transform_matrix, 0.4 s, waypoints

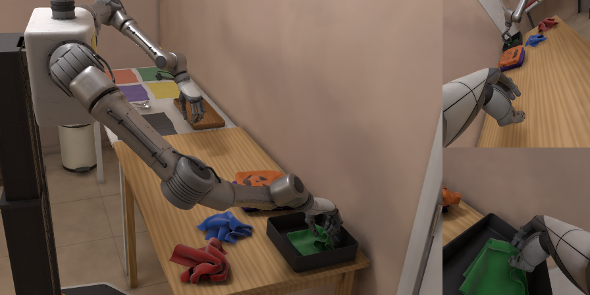R 769 -319 836, 19 2 -98, 98 11 19, 23, tips 15 31 134, 25 70 135, 7 70 135, -11 71 132. L 480 355 943, 0 0 -100, -50 87 0, 35, tips 14 -25 134, 25 -76 136, 6 -76 135, -11 -77 131. Base. Camera 128 -1498 1747, 23 87 -44, 97 -24 4
right matrix: -0.117 0.975 0.187 0.769 0.993 0.115 0.021 -0.319 -0.001 0.188 -0.982 0.836; gripper: 0.023; thumb: 0.015 0.031 0.134; index: 0.025 0.070 0.135; middle: 0.007 0.070 0.135; ring: -0.011 0.071 0.132
left matrix: -0.868 -0.497 0.003 0.480 -0.497 0.868 -0.002 0.355 -0.001 -0.003 -1.000 0.943; gripper: 0.035; thumb: 0.014 -0.025 0.134; index: 0.025 -0.076 0.136; middle: 0.006 -0.076 0.135; ring: -0.011 -0.077 0.131
base: 0.000 0.000 0.000

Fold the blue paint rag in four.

right matrix: -0.116 0.971 0.209 0.768 0.993 0.113 0.025 -0.320 0.001 0.211 -0.978 0.838; gripper: 0.042; thumb: 0.014 0.021 0.134; index: 0.025 0.080 0.135; middle: 0.007 0.080 0.135; ring: -0.011 0.080 0.131
left matrix: -0.868 -0.497 0.002 0.480 -0.497 0.868 -0.002 0.355 0.000 -0.003 -1.000 0.943; ring: -0.011 -0.078 0.131
